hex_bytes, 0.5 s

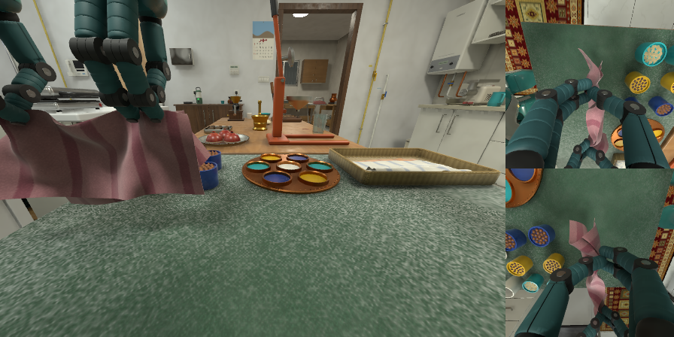R -111 6 204, 0 100 1, 1 1 -100, 0, tips 0 14 137, 12 21 145, -12 23 145. L -248 9 182, 1 100 -1, 1 1 100, 0, tips 0 5 141, 12 -5 143, -12 -4 146. Base. Head 0 22. Camera 180, 0 38 93, 100 0 0

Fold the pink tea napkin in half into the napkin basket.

800800800800800800FFF800800800800800800800800800800800800800800800FFF80080080080080080080080080080073E800800800
